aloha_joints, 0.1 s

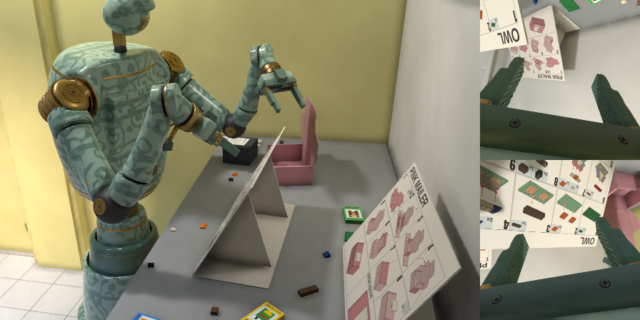R joints 50 20 -11 123 115 -136 45, 487 -125 1081, 38 62 -69, -85 52 0, 80. L joints 51 14 1 119 98 -139 46, 553 193 1109, 64 -48 -61, 60 80 0, 80. Torso joints 299. Base. Camera 972 -1069 1495, -39 83 -39, 91 42 -1
[0.889, 0.238, 0.020, 2.083, 1.716, -2.426, 0.804, 0.73, 0.876, 0.352, -0.189, 2.155, 2.008, -2.371, 0.792, 0.72, 0.299, 0.000, 0.000, 0.000]

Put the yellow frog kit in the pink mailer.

[0.886, 0.238, 0.028, 2.080, 1.716, -2.424, 0.795, 0.73, 0.880, 0.348, -0.196, 2.152, 2.002, -2.372, 0.795, 0.72, 0.299, -0.002, -0.015, -0.052]
